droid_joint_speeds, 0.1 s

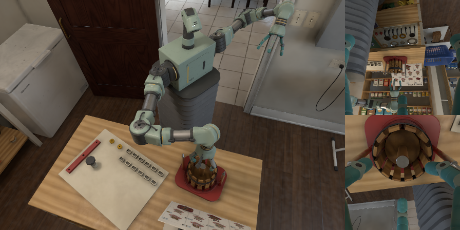R joints 100 53 -92 102 -121 116 16, 486 -300 254, 0 0 -100, -100 10 0, 84, tips 0 -57 147, 39 23 147, -41 23 147. L joints 109 107 -77 109 -98 129 22, 257 467 363, 22 -54 -82, 65 71 -29, 142, tips 0 82 147, 71 -41 147, -71 -41 147. Torso joints 492. Base. Camera 772 -681 1279, -47 34 -81, 63 77 -4

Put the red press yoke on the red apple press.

[0.00, 0.01, 0.00, 0.02, 0.00, 0.00, 0.01, 0.51, 0.000, 0.033, 0.001, 0.000, 0.000, 0.000, 0.000, 0.000, 0.000, 0.00, 0.01, 0.01, 0.00, 0.00, 0.01, -0.01, 0.00, 0.000, 0.000, 0.000, 0.000, 0.000, 0.000, 0.000, 0.000, 0.000, 0.000, -0.009, 0.010, -0.18]
